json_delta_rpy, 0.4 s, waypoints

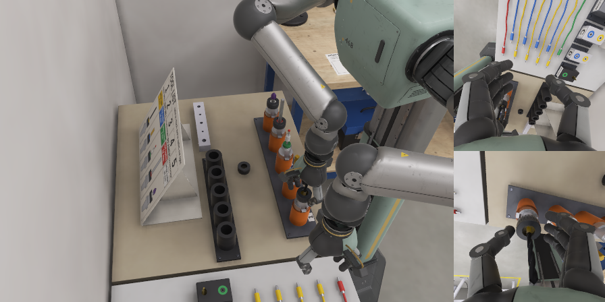R 303 126 1004, 0 -6 -100, 9 -99 6, 50, tips 0 -35 145, 23 34 146, 0 33 147, -23 34 147. L 417 385 1135, 0 0 -100, 100 0 0, 56, tips 0 38 145, 23 -36 146, 0 -36 147, -23 -36 146. Base. Camera 760 699 1951, -24 -62 -74, -94 35 1

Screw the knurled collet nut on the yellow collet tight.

{"right": {"position": {"x": 0.5, "y": 0.3, "z": -0.4}, "rotation": {"roll": 0.6, "pitch": -0.5, "yaw": 51.8}, "thumb": {"thumb_x": 0.0, "thumb_y": -0.3, "thumb_z": 0.0}, "index": {"index_x": 0.0, "index_y": 0.4, "index_z": -0.3}, "middle": {"middle_x": 0.0, "middle_y": -0.4, "middle_z": 0.0}, "ring": {"ring_x": 0.0, "ring_y": -0.2, "ring_z": 0.4}}, "left": {"position": {"x": -0.1, "y": -0.2, "z": 0.1}, "thumb": {"thumb_x": 0.0, "thumb_y": -0.1, "thumb_z": 0.1}, "index": {"index_x": 0.0, "index_y": -0.6, "index_z": 0.0}, "middle": {"middle_x": 0.0, "middle_y": -0.4, "middle_z": 0.0}, "ring": {"ring_x": 0.0, "ring_y": -0.5, "ring_z": 0.2}}}
